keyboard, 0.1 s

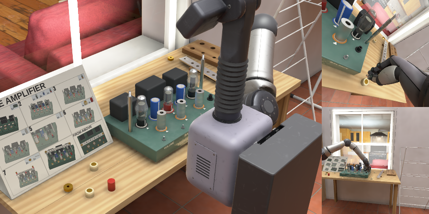R 314 966 1624, 0 100 0, -41 0 91, 0, tips 13 32 105, 20 41 105, 5 44 105, -8 34 53. Base. Camera 1080, 1 54 84, 100 -2 0

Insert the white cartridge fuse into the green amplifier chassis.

> a20 w5 e4
